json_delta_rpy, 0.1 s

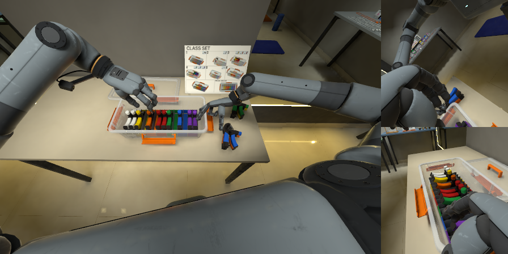R 441 -171 180, -49 40 -78, 71 70 -8, 96, tips 17 -10 123, 29 104 124, 6 104 125, -13 40 67. L 460 81 328, 2 -23 -97, 48 86 -19, 44, tips 17 -16 123, 26 -77 125, 6 -77 124, -13 -40 66. Base. Camera 119 -15 659, 55 -11 -83, -20 -98 0

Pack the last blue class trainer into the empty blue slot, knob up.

{"right": {"position": {"x": -4.7, "y": -13.2, "z": -6.9}, "rotation": {"roll": -1.7, "pitch": -4.3, "yaw": 3.1}}}
